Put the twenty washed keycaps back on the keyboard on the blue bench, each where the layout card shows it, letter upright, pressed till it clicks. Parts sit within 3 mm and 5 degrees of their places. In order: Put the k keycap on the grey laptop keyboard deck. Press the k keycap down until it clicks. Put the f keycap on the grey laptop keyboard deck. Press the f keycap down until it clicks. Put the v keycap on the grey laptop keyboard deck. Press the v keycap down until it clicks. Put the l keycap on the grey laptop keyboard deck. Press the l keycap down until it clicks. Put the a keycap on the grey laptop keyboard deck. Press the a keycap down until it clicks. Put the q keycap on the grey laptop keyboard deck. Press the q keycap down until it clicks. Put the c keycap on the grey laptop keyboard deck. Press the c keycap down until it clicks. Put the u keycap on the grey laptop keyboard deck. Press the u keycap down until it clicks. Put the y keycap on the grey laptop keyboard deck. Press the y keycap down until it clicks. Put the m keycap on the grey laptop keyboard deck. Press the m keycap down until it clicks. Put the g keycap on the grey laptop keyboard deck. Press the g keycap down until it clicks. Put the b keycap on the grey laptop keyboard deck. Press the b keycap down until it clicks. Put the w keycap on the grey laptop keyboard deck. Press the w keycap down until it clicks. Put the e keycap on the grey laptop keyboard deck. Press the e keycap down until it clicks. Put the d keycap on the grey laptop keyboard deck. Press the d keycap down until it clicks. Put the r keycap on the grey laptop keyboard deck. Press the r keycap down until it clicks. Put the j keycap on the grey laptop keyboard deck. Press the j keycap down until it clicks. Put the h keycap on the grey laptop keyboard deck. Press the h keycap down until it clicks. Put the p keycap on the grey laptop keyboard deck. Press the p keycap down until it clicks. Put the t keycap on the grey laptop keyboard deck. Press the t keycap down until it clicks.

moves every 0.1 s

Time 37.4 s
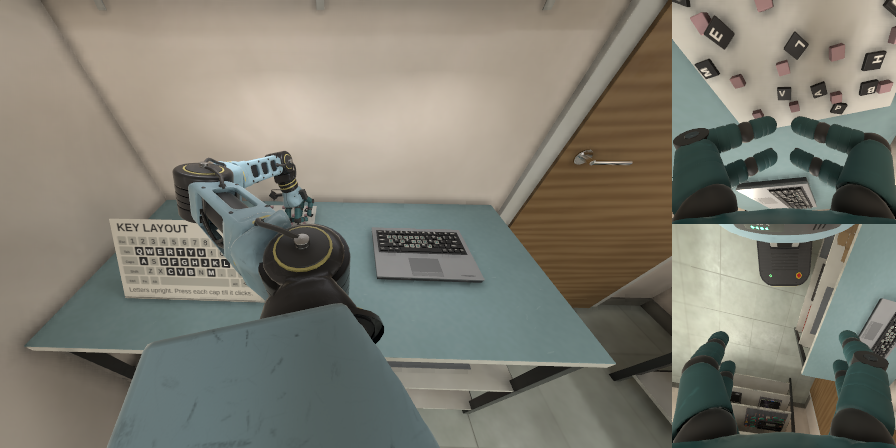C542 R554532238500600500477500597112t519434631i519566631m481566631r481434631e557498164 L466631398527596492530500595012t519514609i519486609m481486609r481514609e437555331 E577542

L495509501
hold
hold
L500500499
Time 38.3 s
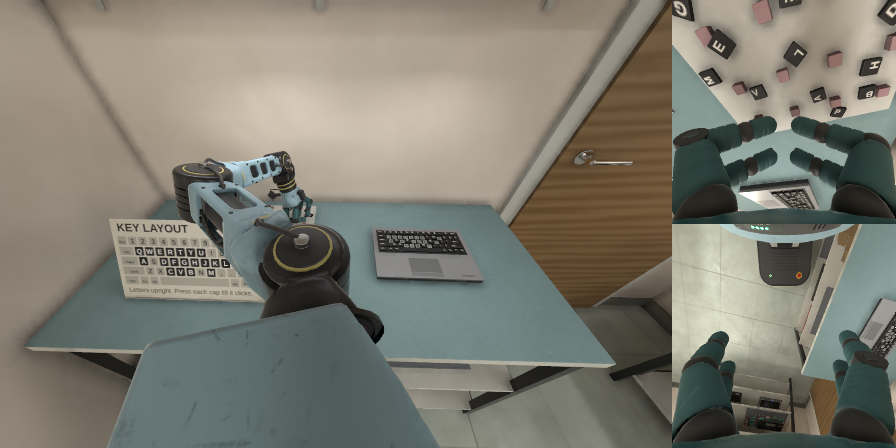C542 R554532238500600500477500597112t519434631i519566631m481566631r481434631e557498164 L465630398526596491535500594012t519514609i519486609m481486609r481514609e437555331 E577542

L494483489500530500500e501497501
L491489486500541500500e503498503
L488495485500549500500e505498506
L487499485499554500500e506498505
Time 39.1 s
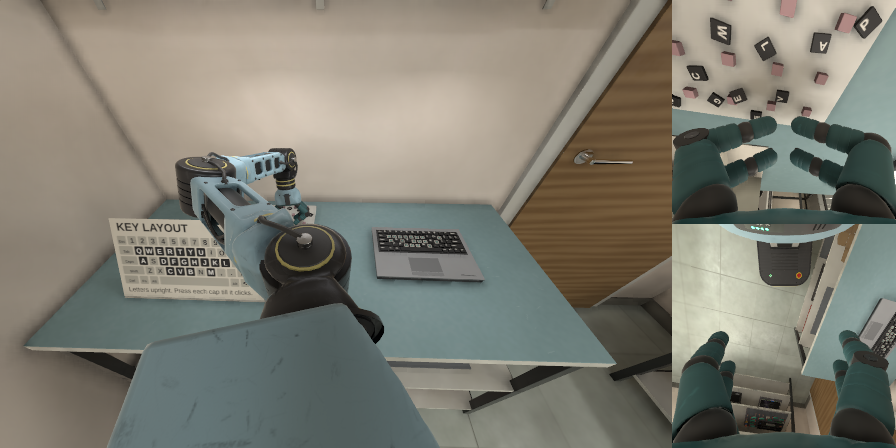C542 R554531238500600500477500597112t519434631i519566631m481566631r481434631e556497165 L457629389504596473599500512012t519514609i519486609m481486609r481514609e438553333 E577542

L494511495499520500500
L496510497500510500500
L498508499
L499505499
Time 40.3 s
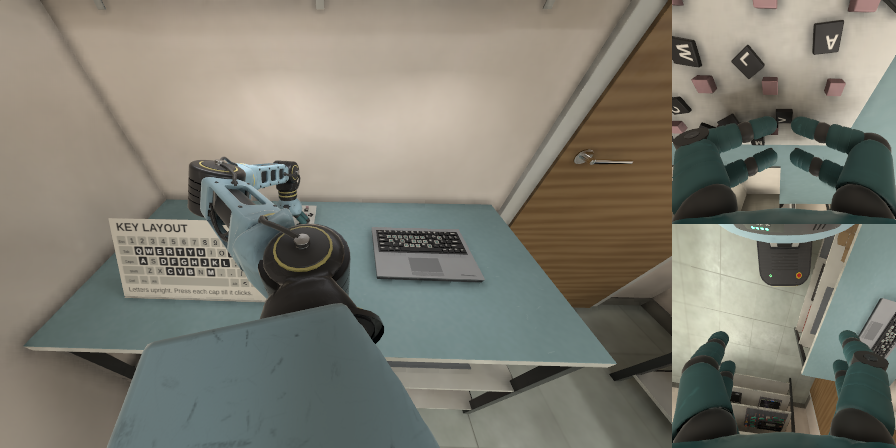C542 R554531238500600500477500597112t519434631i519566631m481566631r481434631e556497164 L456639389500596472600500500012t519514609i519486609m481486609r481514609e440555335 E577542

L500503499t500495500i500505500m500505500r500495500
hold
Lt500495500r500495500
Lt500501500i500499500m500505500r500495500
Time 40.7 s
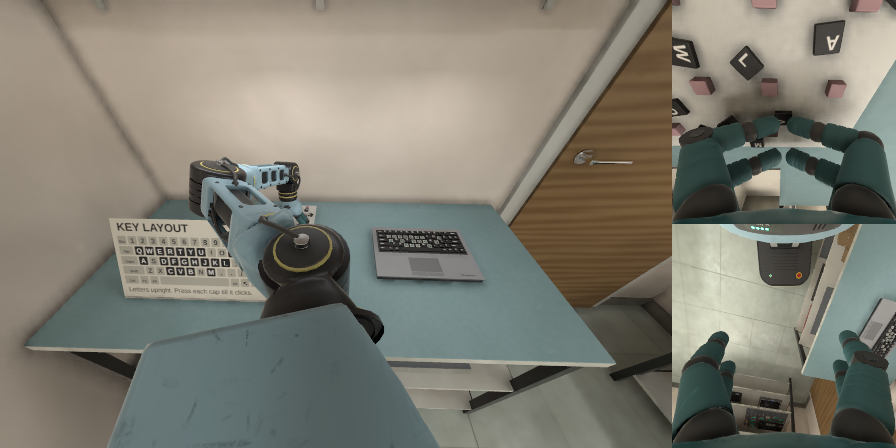C542 R554532238500600500477500597112t519434631i519566631m481566631r481434631e556498165 L456639389500596473600500500006t519510609i519488609m481490609r481509609e440556335 E577542

Lm500505500r500495500
Lm500505500
Lt500498499i500502499m500500499r500499498
Lt500497499i500503499m500501498r500499498
Lm500500498
hold
Li500503499m500501499
Lt500498499r500498499
Li500504498m500502499r500498498
Lt500497499r500497498
Lt500497498i500505497m500503498
L499496499r500497498
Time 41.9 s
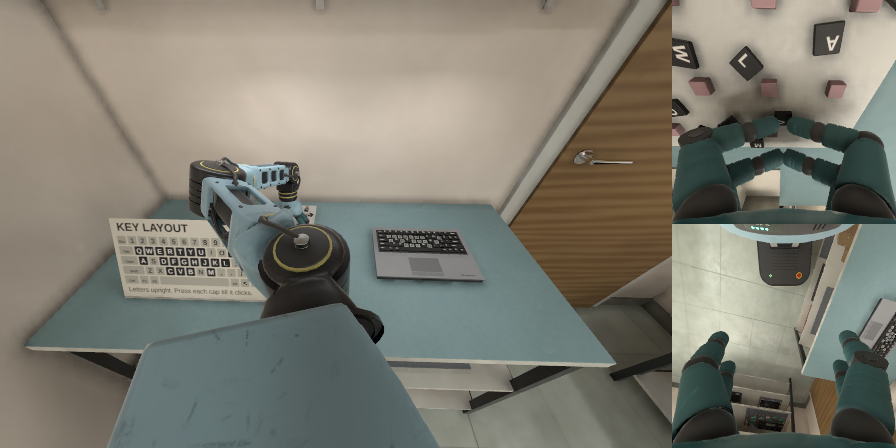C542 R554532238500600500477500597112t519434631i519566631m481566631r481434631e556497165 L456639389500596473600500500006t519510609i519488609m481493608r481506608e440556335 E577542

L500491498m500503498e498501499
L504484498500502500500
L511480496500506500500t500498499i500503498m500501499r500499499
L524477493500512500500i500503499m500501500
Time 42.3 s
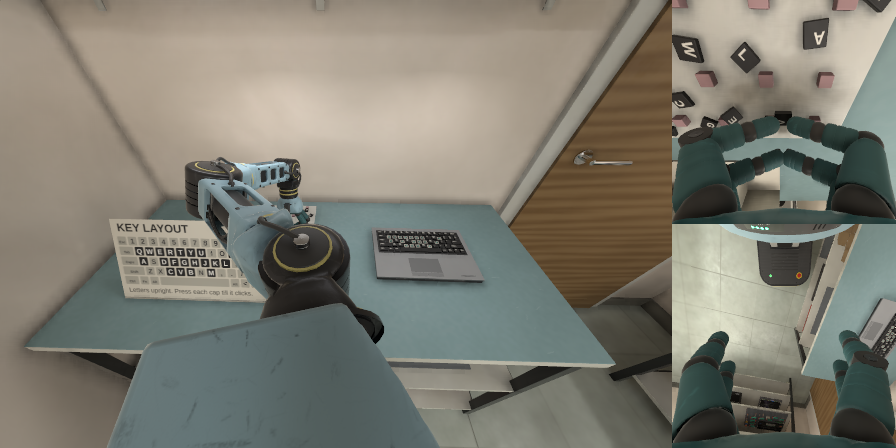C542 R554532238500600500477500597112t519434631i519566631m481566631r481434631e557498164 L457635388500596473600500497006t519510609i519488609m481493608r481506608e439555334 E577542

L537477490500518500500
L551480488500525500500i500504498m500501499e508493508
L561483486500530500500m500502499r500498499e513496513
L567489486500532500500i500505497m500502498e521499518
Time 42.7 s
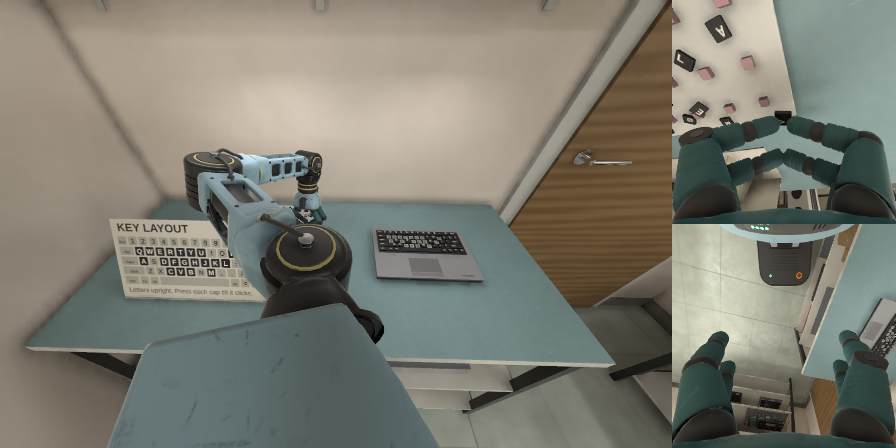C542 R554532238500600500477500597112t519434631i519566631m481566631r481434631e557498165 L473628385492596474595500470006t519510609i519488609m481493608r481506608e441552336 E577542

L568494485499533500500t500497498m500503498r500497498e527500522
L569498485499533500500i500506496e533501524
L569499486500533500500e538502525
L570499487500533499500m500503498r500497498e543503524
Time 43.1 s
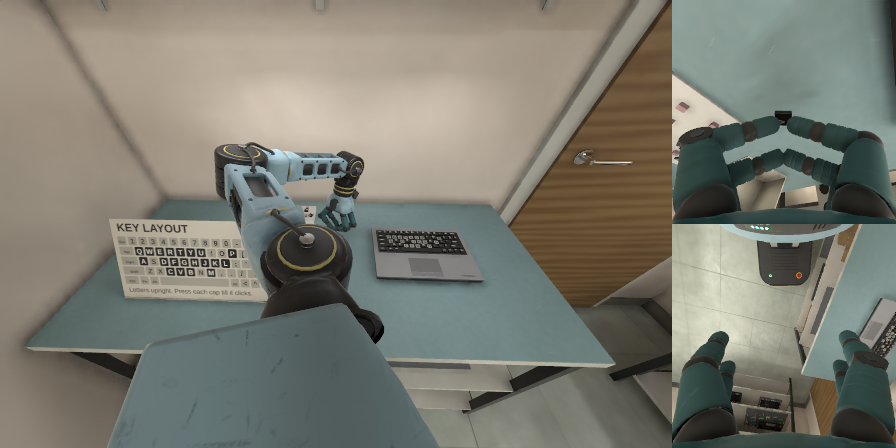C542 R554532238500600500477500597112t519434631i519566631m481566631r481434631e556498164 L497627381481596479576501435006t519510609i519488609m481493608r481506608e452552344 E577542

L570499487500533499500
L570499487500533499500
L570499488500534499500
L571499488500534499500
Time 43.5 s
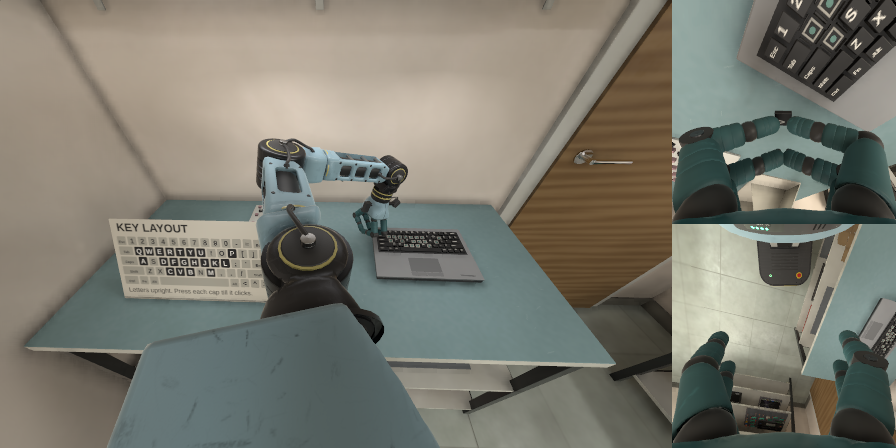C542 R554532238500600500477500597112t519434631i519566631m481566631r481434631e556497164 L522626377475596488543500410006t519510609i519488609m481493608r481506608e469553352 E577542

L570500488500533500500
L565503489500530499500
L556506490501525499500
L540509493501518499500e538503498
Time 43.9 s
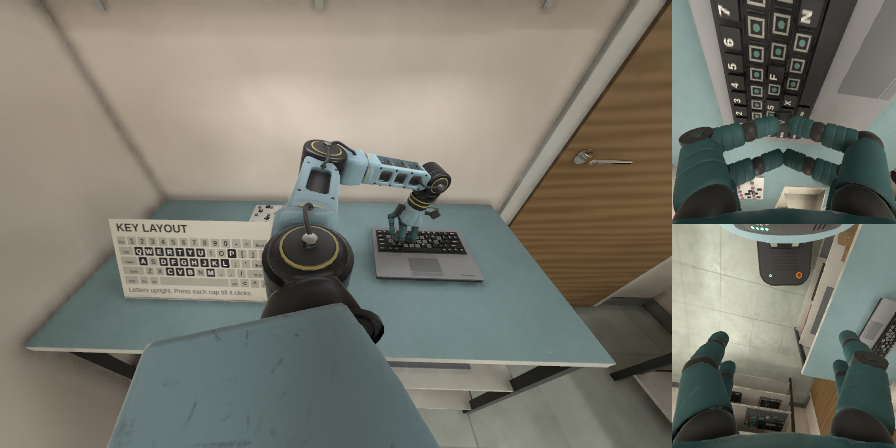C542 R553532238500600500477500597112t519434631i519566631m481566631r481434631e556497164 L545628374472596497507499400006t519510609i519488609m481493608r481506608e489555354 E577542

L525510495501512499500e527500498
L512510498
L504508499
Lt500498499i500504497m500502499r500498499
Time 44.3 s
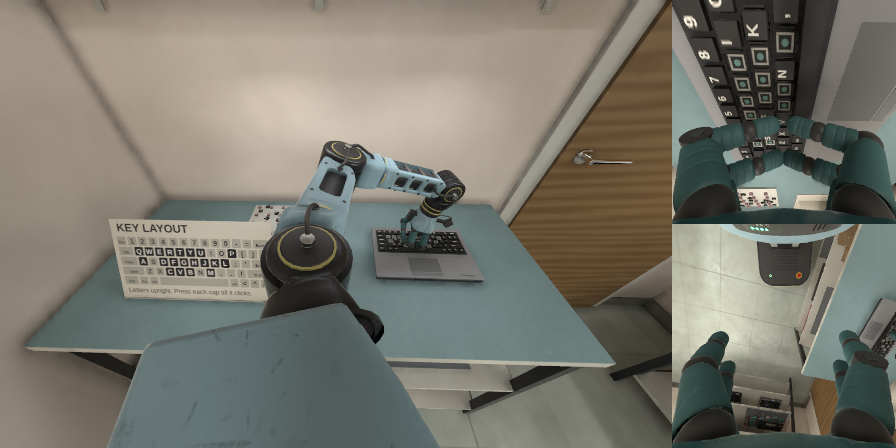C542 R553532238500600500477500597112t519434631i519566631m481566631r481434631e556497164 L552632373472596501497500400006t519510609i519488609m481493608r481506608e497555353 E577542

Li500503498m500501500r500499500
L499500499
Lr500499499
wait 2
L499502499t500497498i500506496m500503497r500497497
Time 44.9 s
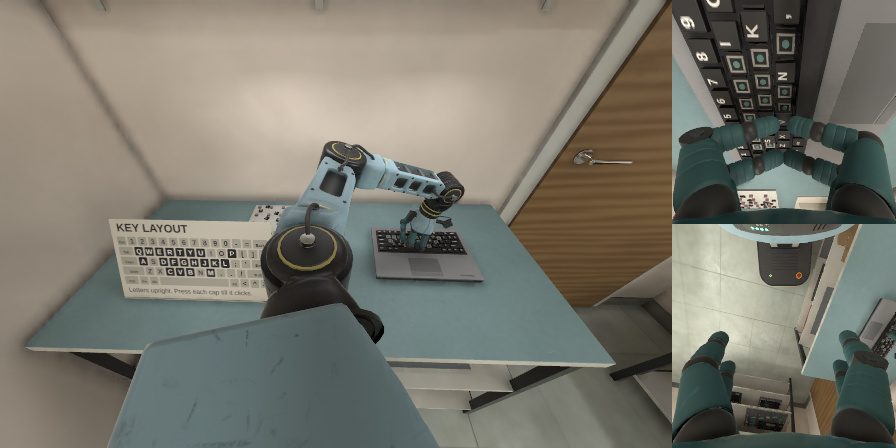C542 R553532238500600500477500597112t519434631i519566631m481566631r481434631e556497164 L552632373473596501497500400006t519510609i519488609m481493608r481506608e497555353 E577542

L500506498500501500500t500496498m500504497r500496497
L500507498i500507496
L500506498t500497498i500505497m500503498r500497498
Lt500499499i500502499m500501500r500499500
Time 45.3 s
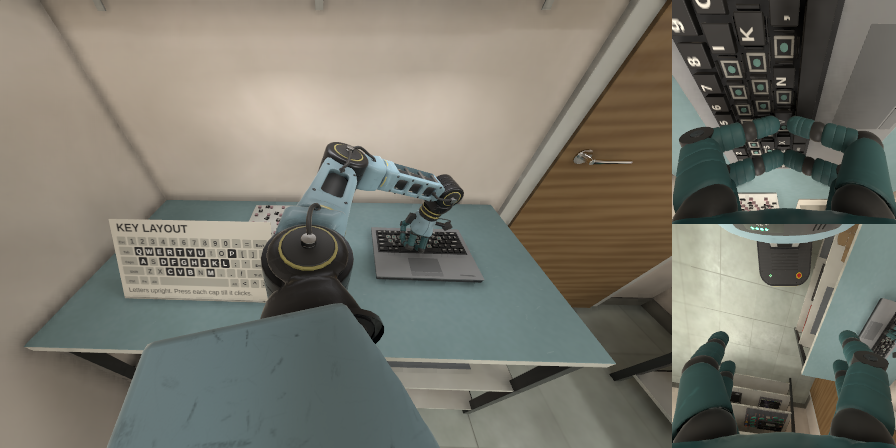C542 R553532238500600500477500597112t519434631i519566631m481566631r481434631e556497164 L552635373472596501496500400005t519510609i519489609m481494608r481506608e498556353 E577542

Lt500501500i500499500m500499500r500501500
Lt500504500i500496500m500496500r500504500
Lt500505500m500496500r500504500
Li500498500
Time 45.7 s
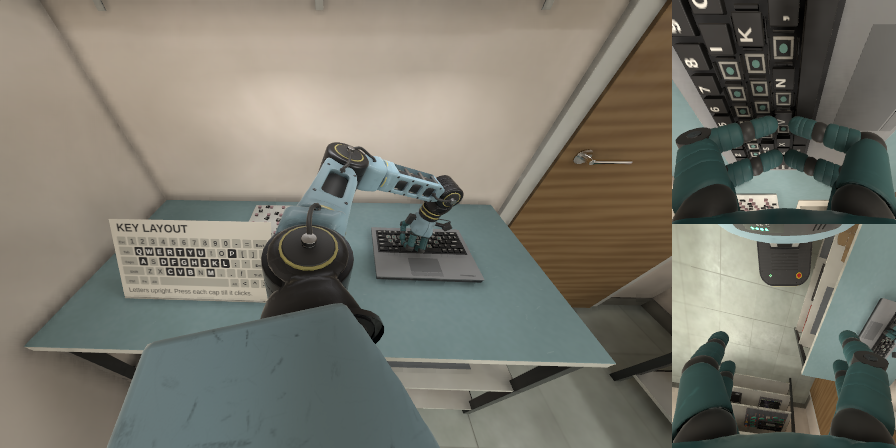C542 R553532238500600500477500597112t519434631i519566631m481566631r481434631e556497164 L552635373472596501496500400010t519512609i519486609m481491608r481509608e498556353 E577542

L499499499m500498500r500502500
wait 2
L499497499t500502502
L499494499t500496501i500505500m500504501r500496501
L498494499
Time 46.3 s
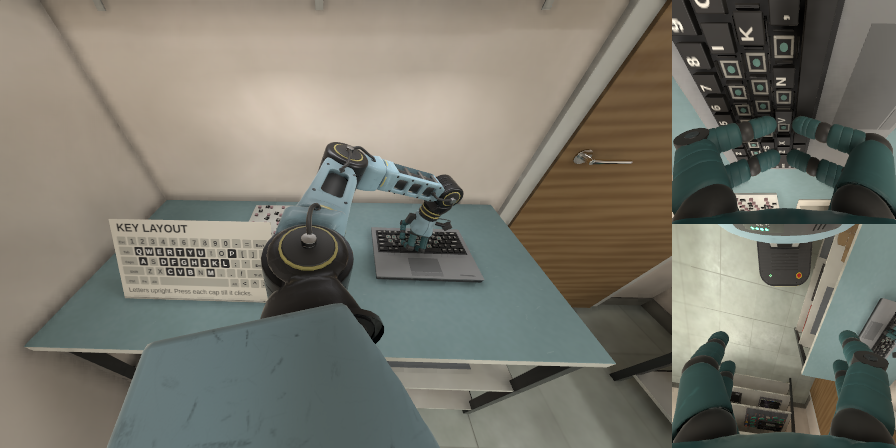C542 R553532238500600500477500597112t519434631i519566631m481566631r481434631e556497164 L552634373473596501496500400012t519514610i519486609m481489608r481510608e497556353 E577542

L496496499t500494500i500505500m500504501r500496501
Lt500495499i500505499m500505500r500496500
L497500500t500495500i500505500m500504500
Li500503500m500501500r500499500
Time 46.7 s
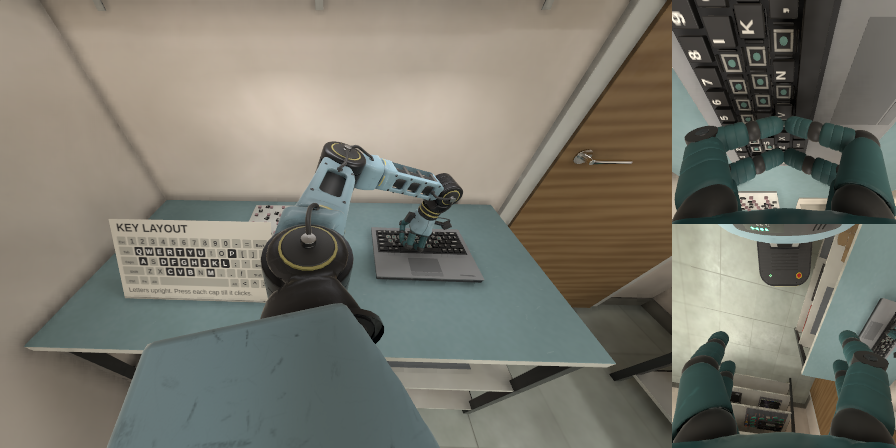C542 R553532238500600500477500597112t519434631i519566631m481566631r481434631e556497164 L551633373473596501496500400000t519507609i519492609m481493610r481506610e496556353 E577542

L499501499t500498498i500503498m500504497r500495497
L499502499t500498497i500504497m500505496r500494496
L499504499t500498498i500503498m500504497r500495497
L499507499m500504498
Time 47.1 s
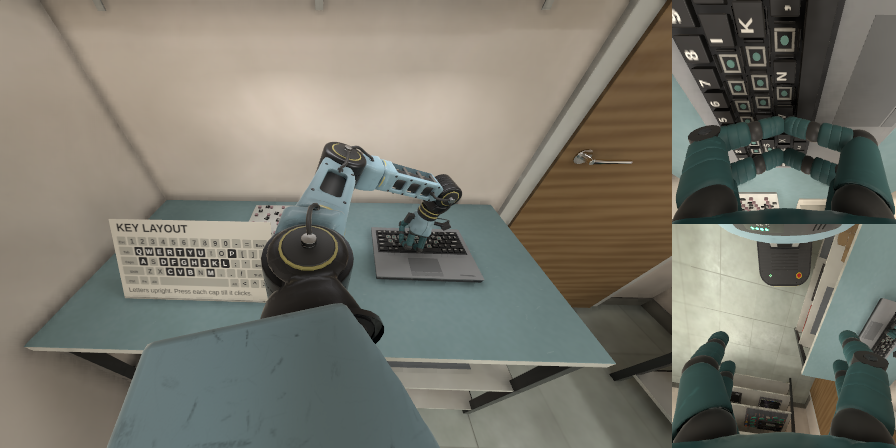C542 R553532238500600500477500597112t519434631i519566631m481566631r481434631e556497164 L551635373472596501496500400000t519506608i519494608m481494609r481506610e497556353 E577542

L500508499
Lt500496498i500506497m500508495r500492495
L500506499t500494496i500509494m500512491r500488491
Lt500493496i500511493m500513490r500487490
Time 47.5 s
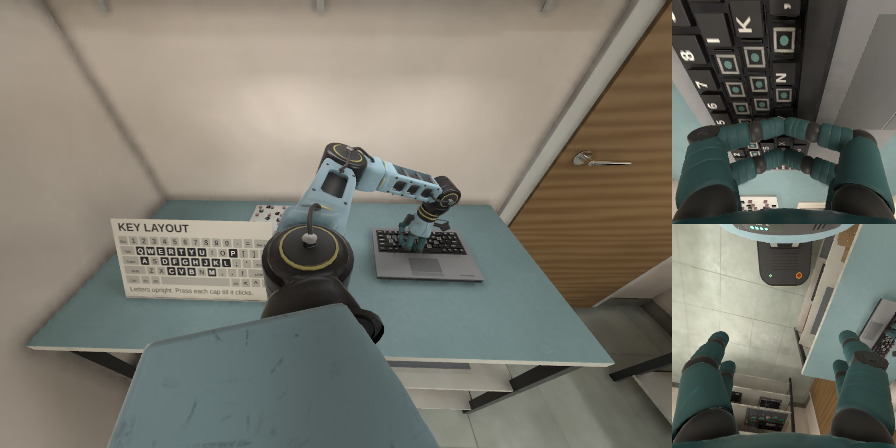C542 R554532239500600500477500597112t519434631i519566631m481566631r481434631e557498165 L552635374473596501496500400000t519505607i519494607m481494610r481505610e498556354 E577542

Li500510494
Lt500494497
L499503499
L499495499
L499486500500499501500m500512490r500488490
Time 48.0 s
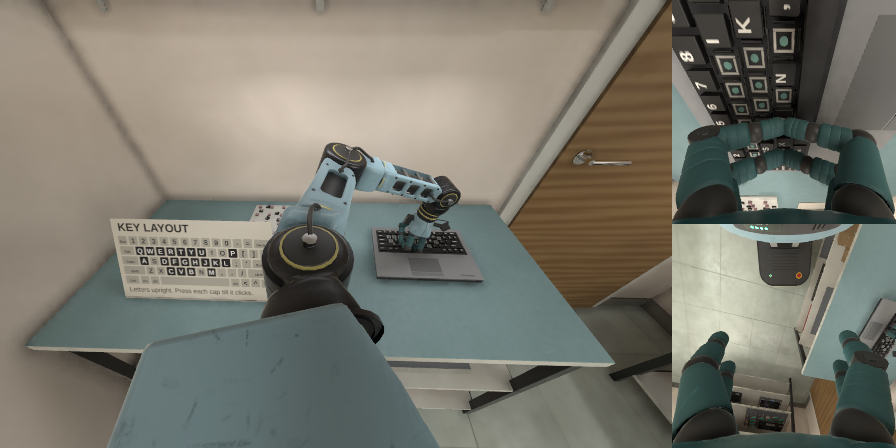C542 R554532239500600500477500597112t519434631i519566631m481566631r481434631e556498165 L552635374473596501496500400000t519505607i519494607m481495609r481505609e497556354 E577542

L494479501500497501500t500498498i500506496m500507493r500493493
L486476501500492501500t500504500i500498499m500499497r500502497
L471480503500484501500t500508501i500492501m500492499r500508499
L457485508500474500500t500508501m500492500r500509500
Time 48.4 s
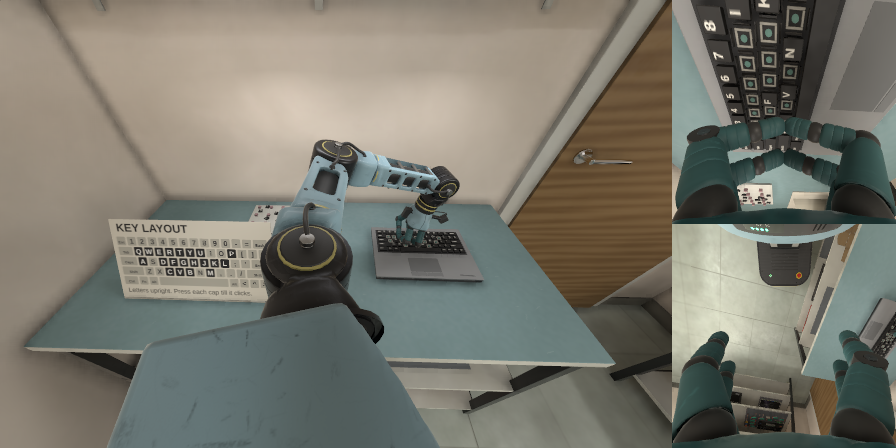C542 R553532238500600500477500597112t519434631i519566631m481566631r481434631e556497165 L547628374473596499505500400000t519509608i519493607m481492608r481507608e491554354 E577542

L442492512500465500500r500507501
L432496515500458500500t500502501i500497501
L427499516499454501500
L426499516499453501500
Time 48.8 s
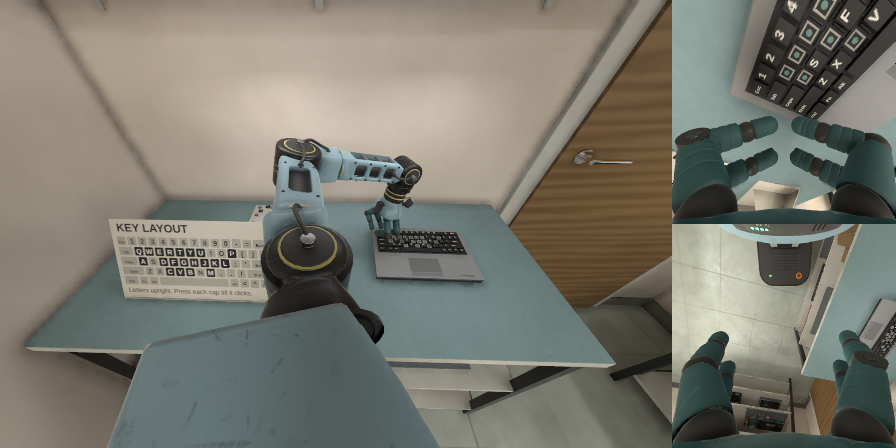C542 R553532238500600500477500597112t519434631i519566631m481566631r481434631e556497164 L525627379477596487550500413011t519514609i519487609m481486609r481514609e472553352 E577542

L426499517499453501500e449497484
Re500501502 L427499518500453500500e453499481
L428499520500453500500e459501479
L429499520500453500500e465500481
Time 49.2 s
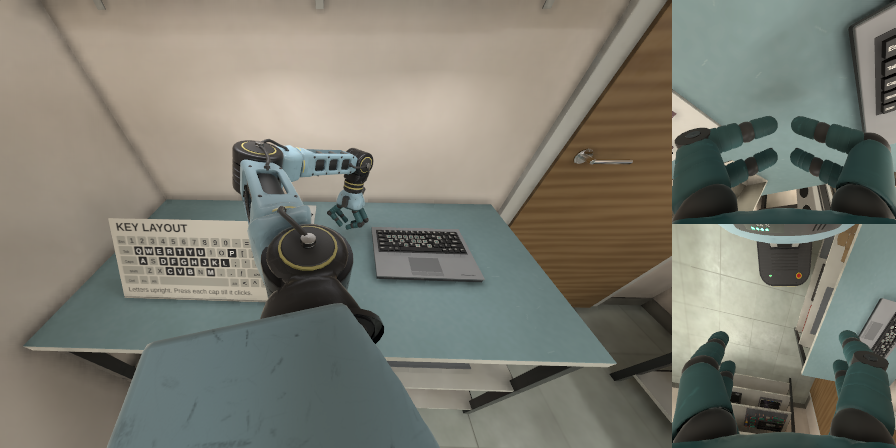C542 R554531238500600500477500597112t519434631i519566631m481566631r481434631e556497165 L500626385488596476589499455011t519514609i519487609m481486609r481514609e455552346 E577542

L429500521500453501500e471500482
L429500522500453501500e478501486
L429501524500454501500e483505487
L431502524500454500500
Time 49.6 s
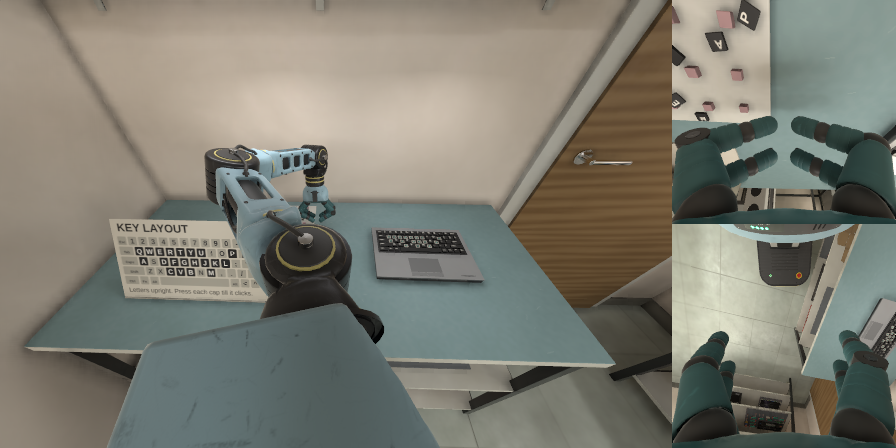C542 R554532238500600500477500597112t519434631i519566631m481566631r481434631e557498164 L476627393504596472599500511011t519514609i519487609m481486609r481514609e446553340 E577542

L436505523500458500500
L445508520501464501500
L460511515501474501500
L475512509501484501500
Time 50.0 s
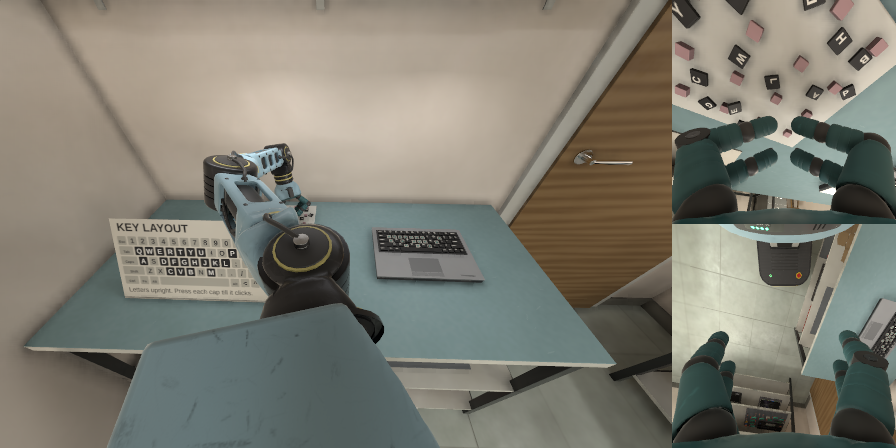C542 R554532238500600500477500597112t519434631i519566631m481566631r481434631e557498164 L456629400516596476584499555011t519514609i519487609m481486609r481514609e446556339 E577542

L488510505501492501500
L496508502
L499505500
hold
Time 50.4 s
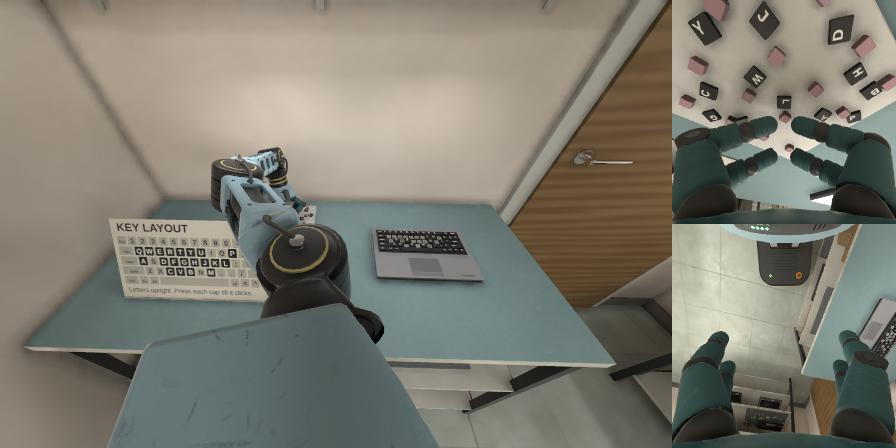C542 R554532238500600500477500597112t519434631i519566631m481566631r481434631e557498164 L453633402517596478580500561011t519514609i519487609m481486609r481514609e447558340 E577542

hold
hold
L500507499
L500515499
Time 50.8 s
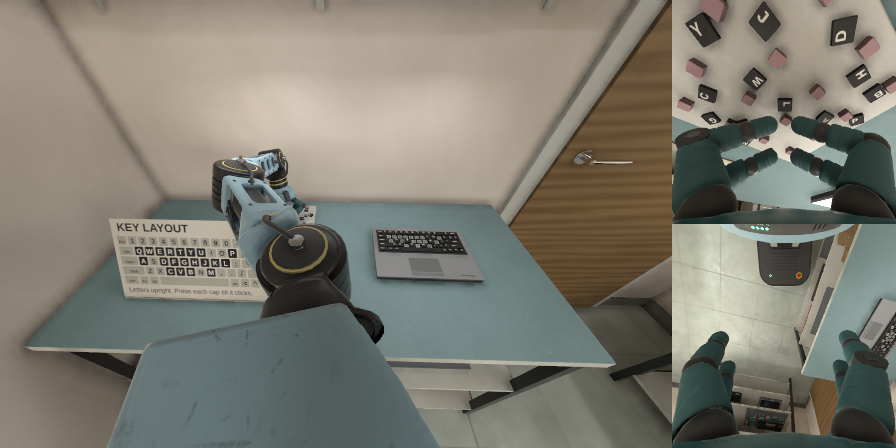C542 R554532238500600500477500597112t519434631i519566631m481566631r481434631e557498164 L453634402517596478580500560011t519514609i519487609m481486609r481514609e447558341 E577542

L500517499
L500513499
L500507498
Lt500495500i500505500m500505500r500495500
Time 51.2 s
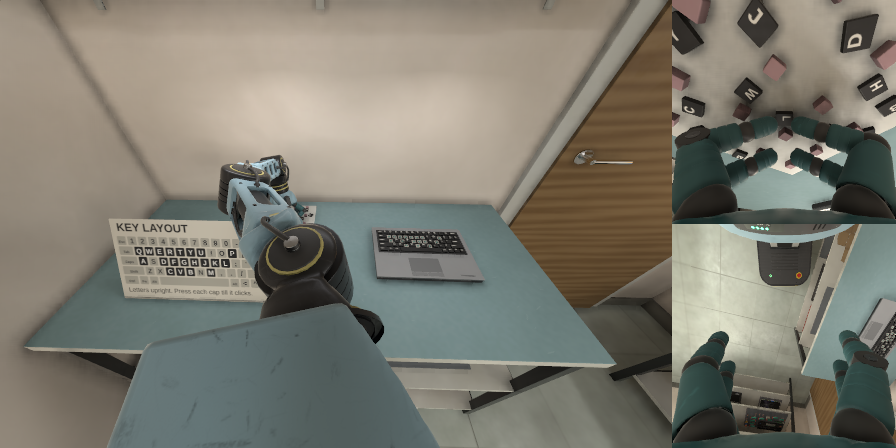C542 R554532238500600500477500597112t519434631i519566631m481566631r481434631e557498164 L453639402517596478580500560011t519514609i519487609m481486609r481514609e449561341 E577542

hold
Lt500495500i500505500r500495500
Lt500501500i500499500m500505500r500495500
Lm500505500r500495500
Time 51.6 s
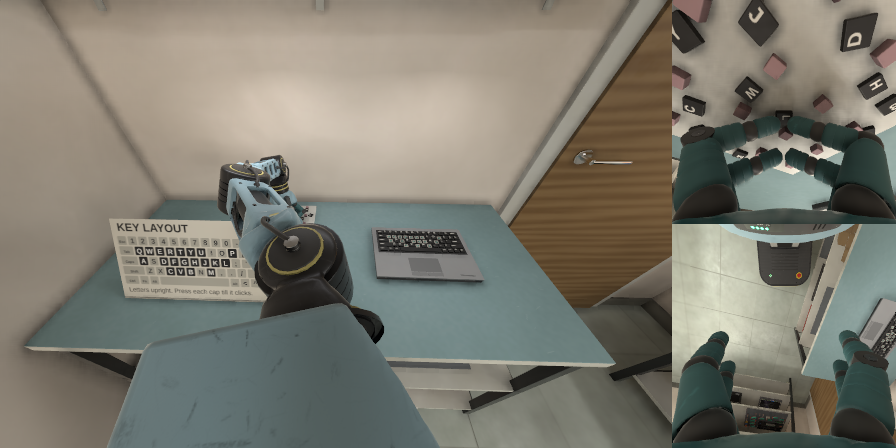C542 R554532238500600500477500597112t519434631i519566631m481566631r481434631e556498165 L453639402517596478580500560006t519511610i519489609m481492609r481508609e449561342 E577542

Lm500505500r500495500
Lt500497499i500503499m500501499r500499499
Lt500496498i500505498m500502497r500498497
Lt500496498
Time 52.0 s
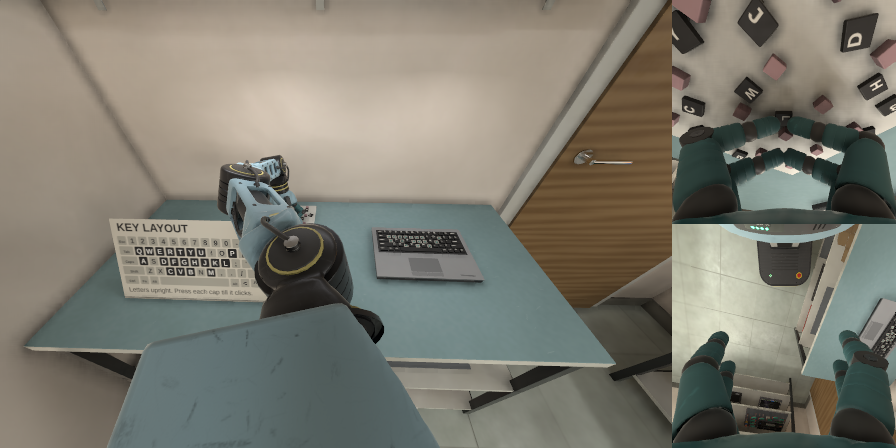C542 R554532238500600500477500597112t519434631i519566631m481566631r481434631e557498165 L453639402517596478580500560006t519510609i519489609m481494608r481506608e449561342 E577542

Lt500496498i500506497m500503497r500497497
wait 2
L500496499
L500491499
L505485498m500502499
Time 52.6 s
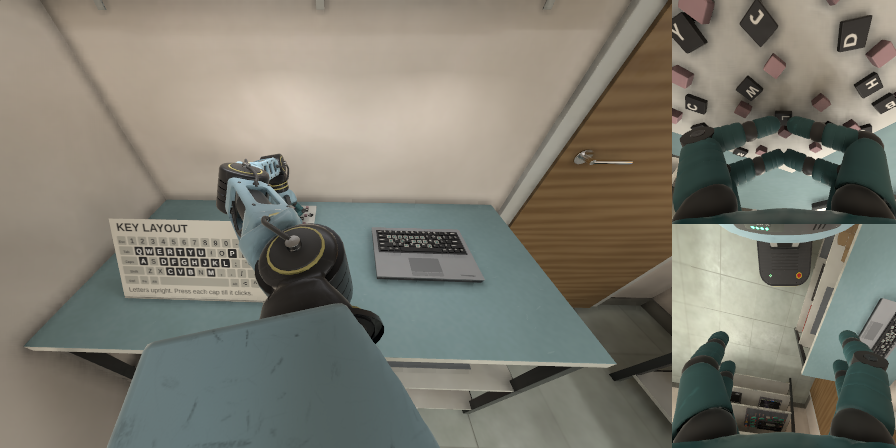C542 R554532238500600500477500597112t519434631i519566631m481566631r481434631e557498164 L453637402517596478580500560005t519510609i519489610m481494608r481506608e449560341 E577542

L512480495500498500500t500498499i500504498m500500499r500499500
L527477492500495500500
L542476489500492500500i500504497e486487490
L558479487500489499500t500497498i500505496m500501499r500499498
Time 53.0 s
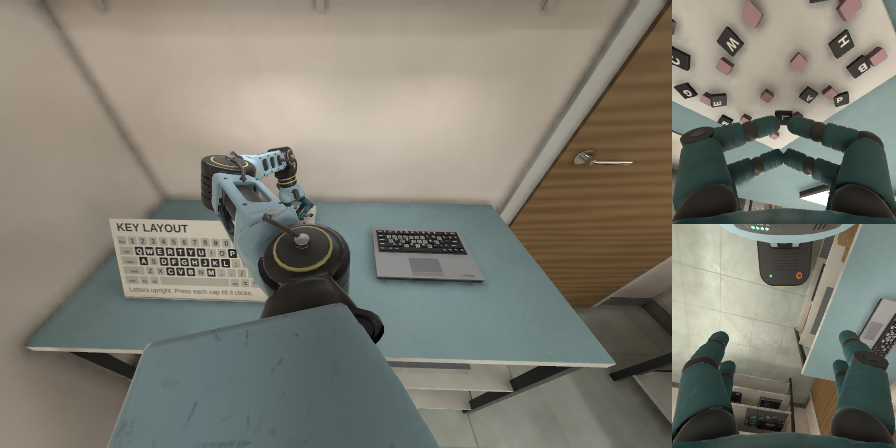C542 R554532238500600500477500597112t519434631i519566631m481566631r481434631e557498164 L464630400517596480576500565005t519510609i519489610m481493608r481506608e445555339 E577542

L569483485499487499500m500502499r500498498
L575489483499485499500i500506496m500503499
L577494483499485499500t500496498e507496505
L577497483500485499500m500503498r500497498e512499510
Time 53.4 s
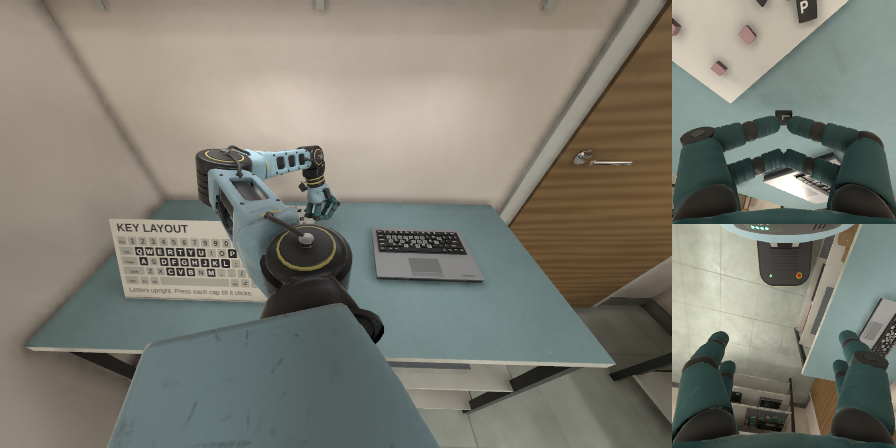C542 R554532238500600500477500597112t519434631i519566631m481566631r481434631e557498164 L489627395520596483563500577005t519510609i519489610m481494608r481506608e444552338 E577542

L577498483500485499500e517502513
L577499483500485499500t500496497e522500516
L577499483500485499500e527501517
L577499483500485499500e531502518
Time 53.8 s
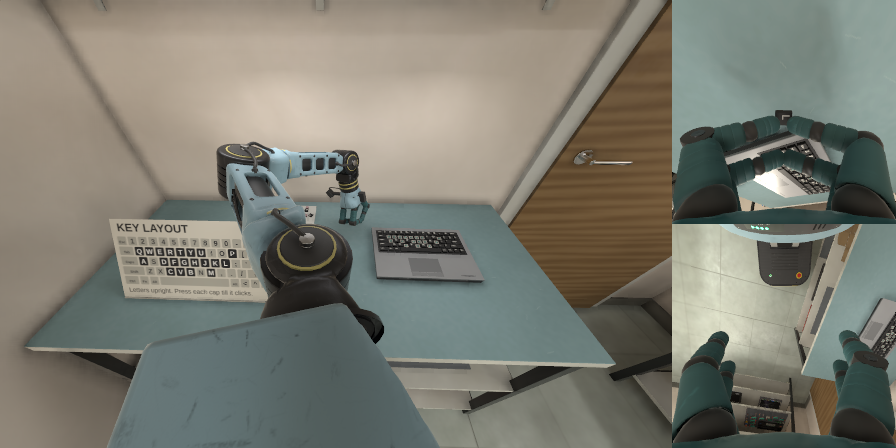C542 R554532238500600500477500597112t519434631i519566631m481566631r481434631e556498164 L516627390523596487548500588005t519510609i519489610m481494608r481506608e451552343 E577542

L577499483500485498500
L576499483500485498500
L576499483500485499500
L576499483500485499500
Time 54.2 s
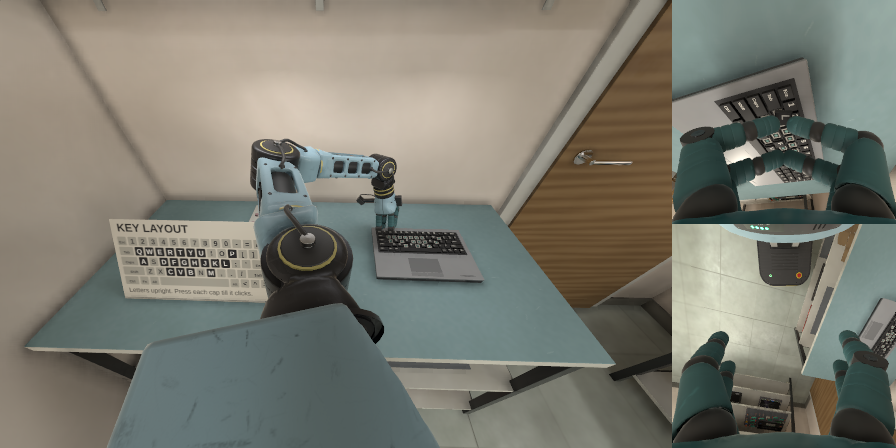C542 R554532238500600500477500597112t519434631i519566631m481566631r481434631e556498164 L543627384525596491532500595005t519510609i519489610m481494608r481506608e464552350 E577542

L576499484500485499500
L576499484500485499500
L575499484501485499500
L568502485501486499500
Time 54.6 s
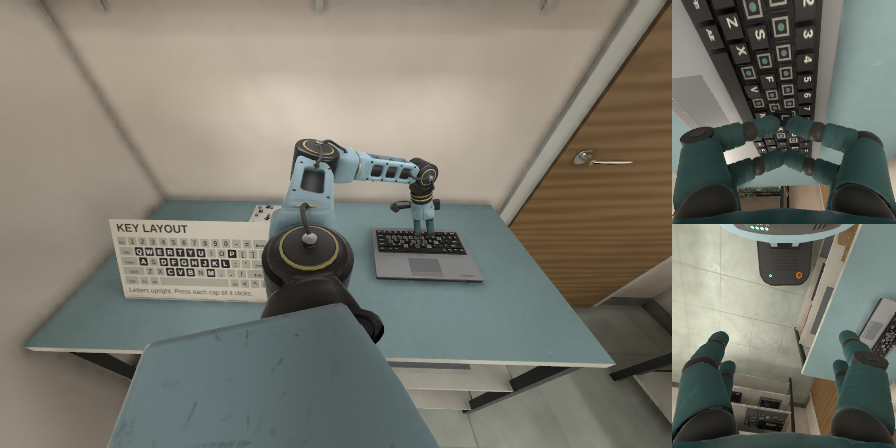C542 R554532238500600500477500597112t519434631i519566631m481566631r481434631e556498164 L570627379527596496514501599005t519510609i519489610m481494608r481506608e484554354 E577542

L558506487501488499500
L542509490501491499500
L527510494501494499500
L513509497e516501497
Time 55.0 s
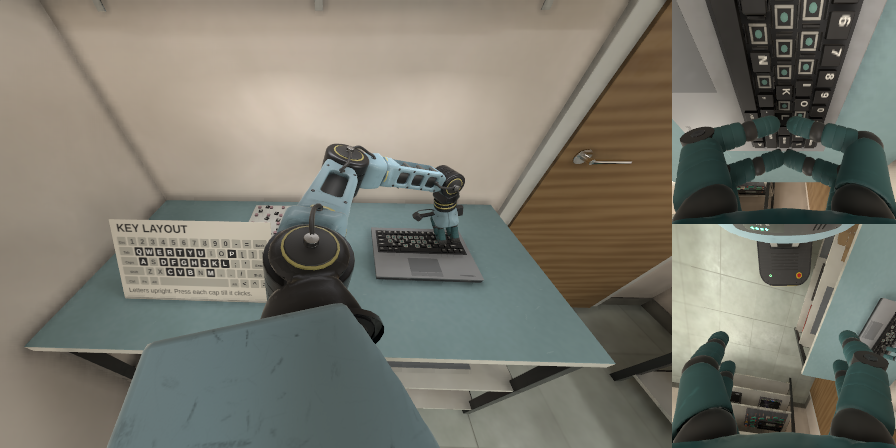C542 R553532238500600500477500597112t519434631i519566631m481566631r481434631e556497164 L583630377527596498505500600005t519510609i519489610m481494608r481506608e498556353 E577542

L505508499t500497498i500507494
Li500506495m500502499r500498499
L499502499t500498499i500505496m500501500r500499500
L499500499i500504497m500500501r500500499
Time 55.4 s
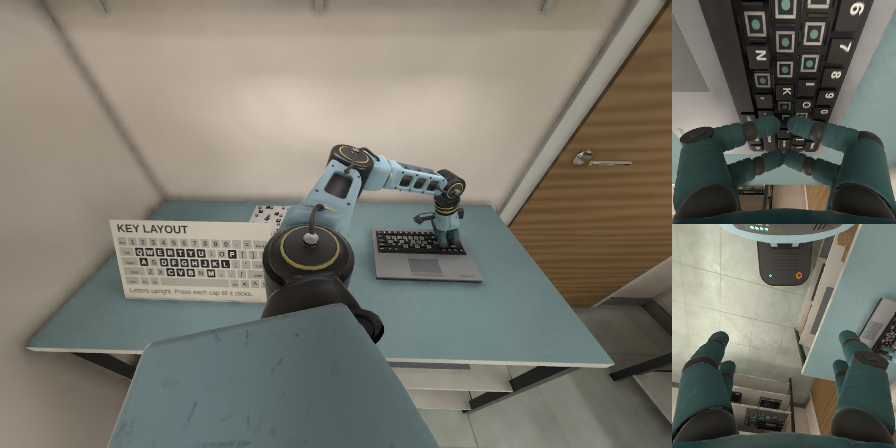C542 R553533238500600500477500597112t519434631i519566631m481566631r481434631e556498164 L585633377528596499504500600005t519510610i519489609m481493608r481506608e500557352 E577542

Lm500500499r500500499
Lm500500499
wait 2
L499502499t500496498i500506496m500503499r500497499
L499505499t500496497i500507495m500504498r500496498
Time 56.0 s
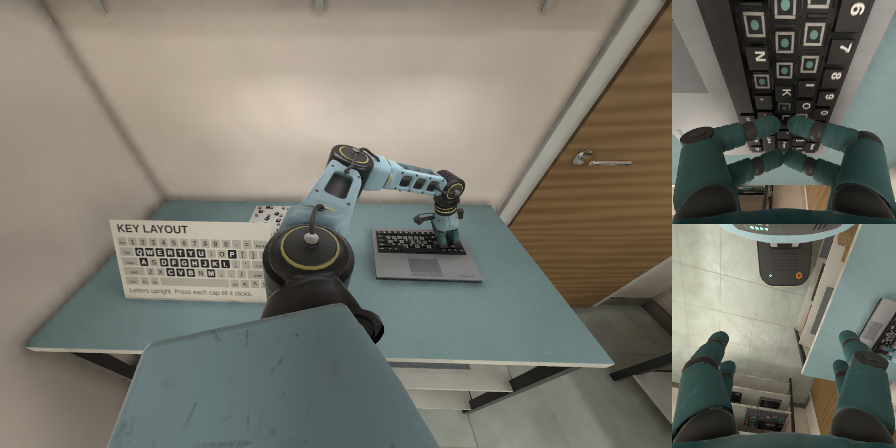C542 R553532238500600500477500597112t519434631i519566631m481566631r481434631e556498164 L585633377528596499504500600005t519510610i519489609m481493608r481507608e500557352 E577542

L499507499
L499506499t500497498i500505497m500502499r500498499
Lt500499500i500502499m500501500r500499500
Lt500501500i500499500m500498500r500502500
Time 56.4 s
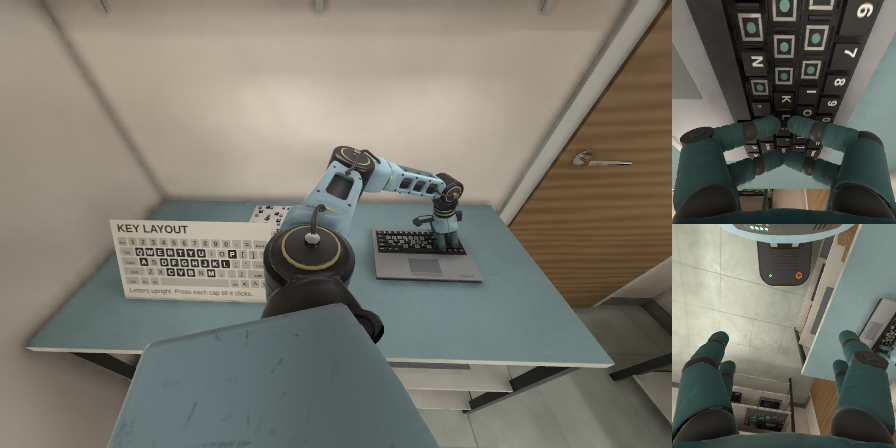C542 R553532238500600500477500597112t519434631i519566631m481566631r481434631e556498164 L585635377528596499504500600006t519510610i519489609m481493608r481506608e501557352 E577542

Lt500504500i500496500m500496500r500504500
Lt500505500i500495500m500496500r500504500
Li500497500
Lm500498500r500502500
Li500499501
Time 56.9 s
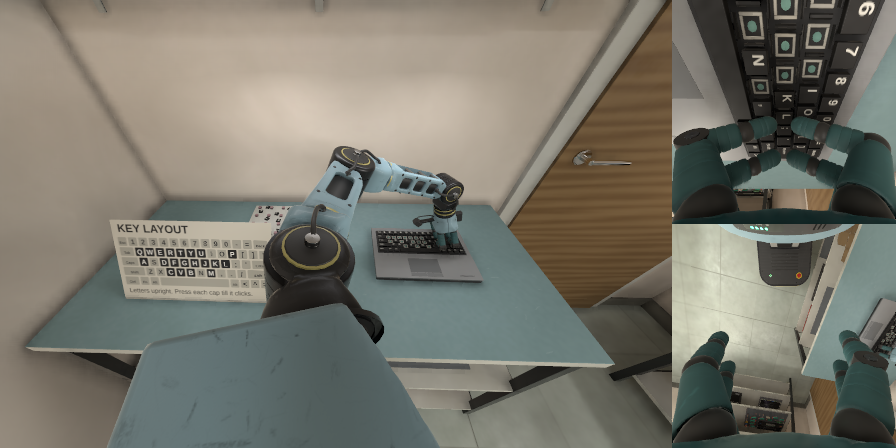C542 R553533238500600500477500597112t519434631i519566631m481566631r481434631e556498165 L585635377528596499504500600012t519514609i519486609m481489608r481511608e501557353 E577542

Lt500503502
L499497499
L499495499t500496501i500504501m500504501r500496501
L501494499t500495500i500505500
L502496499t500494499i500505500m500504501r500496501
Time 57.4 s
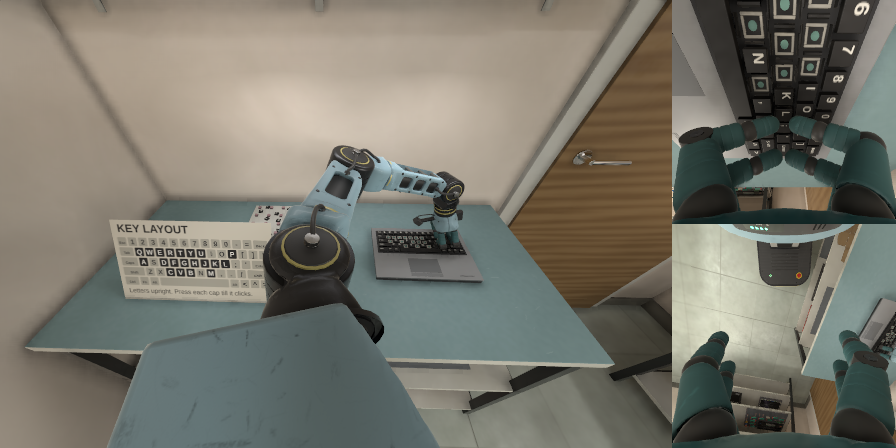C542 R553532238500600500477500597112t519434631i519566631m481566631r481434631e556498164 L585634377528596499504500600006t519511610i519489609m481492609r481508609e501557352 E577542

Lt500494499i500505499m500505500r500495500
Lt500494499i500505500
L500500499i500505500r500497500
L500501499t500498498i500505497m500505496r500495496
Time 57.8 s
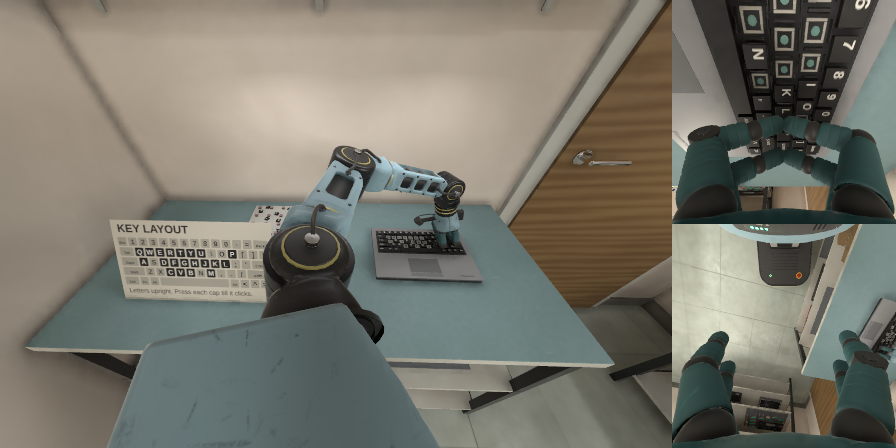C542 R553532238500600500477500597112t519434631i519566631m481566631r481434631e556498164 L585634377528596499504500600000t519506609i519493610m481494610r481506610e501557352 E577542

L500503499t500497497i500505496m500507495r500493495
L499504498t500498498i500503497m500504497r500496497
L499506498m500504498r500496498
L499507499i500503498m500505497r500495497
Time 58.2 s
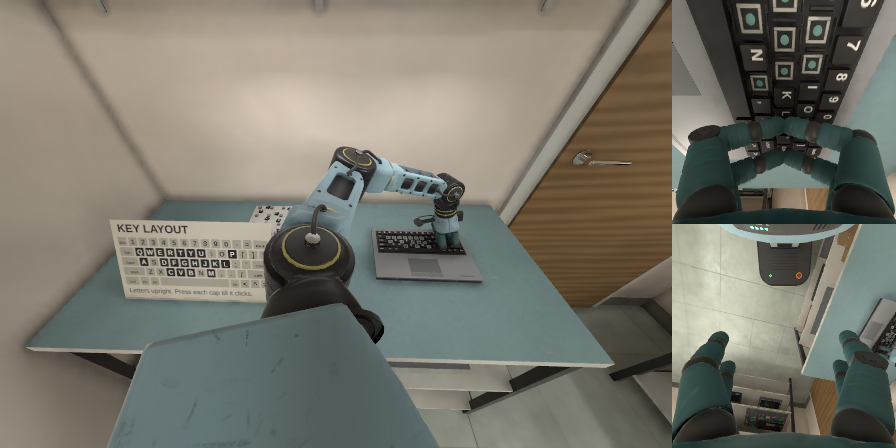C542 R553533238500600500477500597112t519434631i519566631m481566631r481434631e556498165 L586636377528596499504500600000t519506608i519494608m481494610r481506610e502558352 E577542

L499508499t500495497i500507495m500509493r500491493
Lt500493496i500511493m500513490r500487490
hold
Li500510494
hold
L499504499
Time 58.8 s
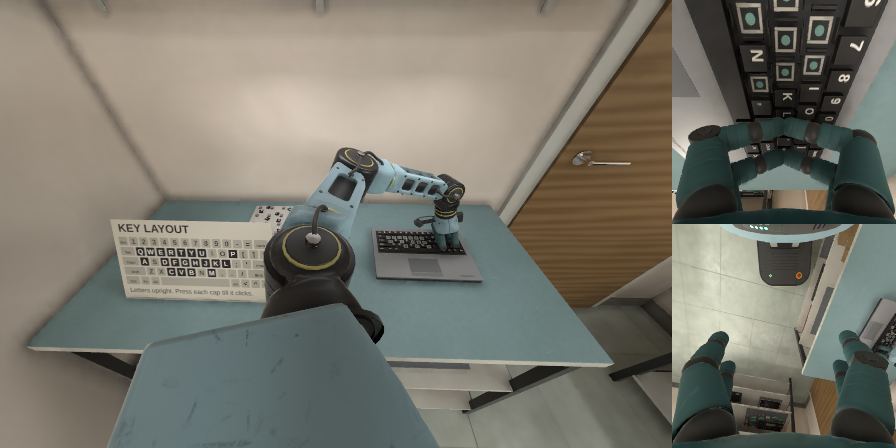C542 R554533239500600500477500597112t519434631i519566631m481566631r481434631e556498165 L586636377527596499504500600000t519505607i519495606m481495609r481505609e503558353 E577542

L499496499
L498487500t500494497
L494479501t500497498i500506496m500507493r500493493
L487475502t500504500i500498499m500498497r500502497
